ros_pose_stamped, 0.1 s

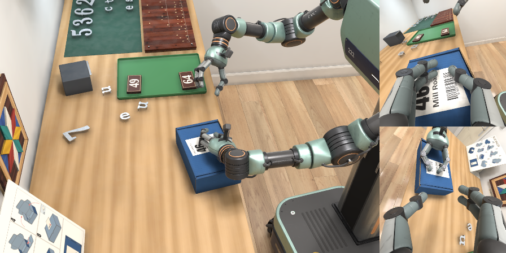R 543 -228 997, 45 70 -56, 80 -3 60, 60, tips 0 -39 146, 12 38 147, -12 38 147. L 575 -87 910, 3 -93 -37, -95 9 -29, 20, tips 0 19 145, 12 -18 146, -12 -18 146. Base. Camera 924 905 1957, -19 -69 -69, -96 27 0
right_pose: {position: {x: 0.5426, y: -0.2277, z: 0.9970}, orientation: {x: -0.546, y: -0.694, z: -0.467, w: 0.045}}
right_gripper: {position: 0.0601}
right_thumb: {thumb_x: 0.0000, thumb_y: -0.0392, thumb_z: 0.1457}
right_index: {index_x: 0.0115, index_y: 0.0381, index_z: 0.1468}
right_middle: {middle_x: -0.0115, middle_y: 0.0380, middle_z: 0.1466}
left_pose: {position: {x: 0.5755, y: -0.0871, z: 0.9096}, orientation: {x: 0.495, y: -0.663, z: 0.460, w: 0.323}}
left_gripper: {position: 0.0199}
left_thumb: {thumb_x: 0.0000, thumb_y: 0.0194, thumb_z: 0.1448}
left_index: {index_x: 0.0115, index_y: -0.0178, index_z: 0.1464}
left_middle: {middle_x: -0.0115, middle_y: -0.0175, middle_z: 0.1463}
base: {forward: 0.0000, left: 0.0000, turn_left: 0.000}

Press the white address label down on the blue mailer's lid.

right_pose: {position: {x: 0.5441, y: -0.2281, z: 0.9960}, orientation: {x: -0.546, y: -0.694, z: -0.466, w: 0.045}}
right_gripper: {position: 0.0606}
right_thumb: {thumb_x: 0.0000, thumb_y: -0.0395, thumb_z: 0.1457}
right_index: {index_x: 0.0115, index_y: 0.0382, index_z: 0.1470}
right_middle: {middle_x: -0.0115, middle_y: 0.0384, middle_z: 0.1466}
left_pose: {position: {x: 0.5772, y: -0.0788, z: 0.9184}, orientation: {x: 0.500, y: -0.670, z: 0.448, w: 0.316}}
left_gripper: {position: 0.0200}
left_thumb: {thumb_x: 0.0000, thumb_y: 0.0193, thumb_z: 0.1458}
left_index: {index_x: 0.0115, index_y: -0.0181, index_z: 0.1465}
left_middle: {middle_x: -0.0115, middle_y: -0.0182, middle_z: 0.1464}
